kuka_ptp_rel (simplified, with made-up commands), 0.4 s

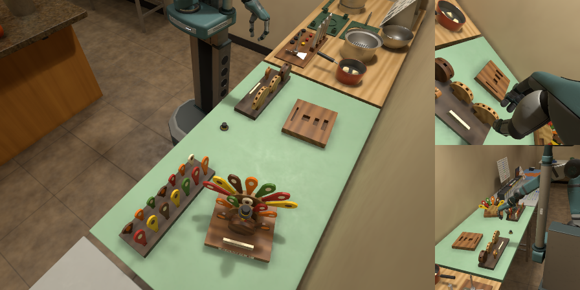R joints -85 4 122 15 -16, 93 486 311, 17 3 -98, -15 99 0, 25, tips 15 27 124, 21 67 126, 4 67 125. Torso joints 761. Base. Camera 975 1093 920, -44 -41 -80, -69 72 1

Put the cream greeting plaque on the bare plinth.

PTP_REL {A1 0.08, A2 -0.43, A3 -0.25, A4 0.67, A5 -0.07}
GRIP(24.9)
SET_torso({t1 -28.1})
